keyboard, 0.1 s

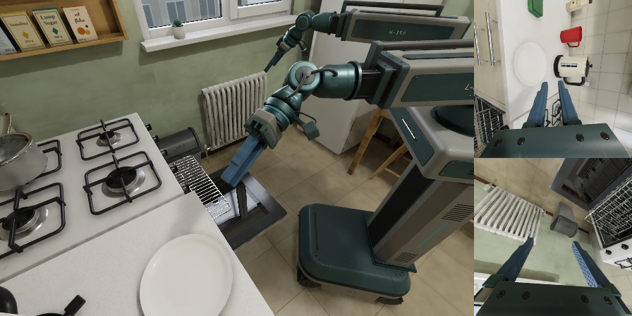R 153 390 1061, -47 83 30, -53 1 -85, 80. L -19 314 281, -60 51 -61, -36 -86 -37, 20. Camera 1441, -2 68 73, 100 2 0

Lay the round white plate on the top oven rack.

R> a1 f12 k1 l1 L> f12 i1 l1
